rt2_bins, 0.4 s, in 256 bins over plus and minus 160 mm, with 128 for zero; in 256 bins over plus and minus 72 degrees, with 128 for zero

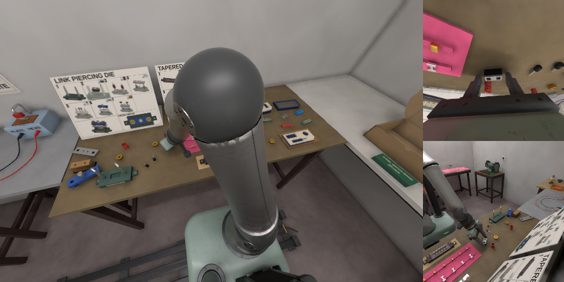R 461 237 25, 45 31 -84, -57 82 0, 54. Base. Camera 6 133 585, 60 -14 -79, -23 -97 0

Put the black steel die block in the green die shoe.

0 128 128 128 128 128 128 254 128 128 128
